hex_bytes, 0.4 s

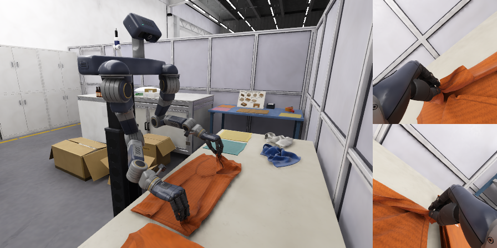R -2 484 599, 45 85 -27, 74 -52 -43, 0, tips 16 41 124, 22 52 126, 4 48 126, -13 47 122, -27 49 110. L 178 436 1026, 39 89 -23, -76 45 46, 0, tips 14 -40 125, 22 -52 126, 4 -50 125, -12 -47 122, -27 -49 109. Base. Camera 1346, 0 25 97, 100 -1 0

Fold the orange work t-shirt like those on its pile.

7F96E080E6B98187FAFFF8008008008008008008008008008008008008008008007FEA758E89A57FD817FFF800800800800800800800800800800800800800800800800800800
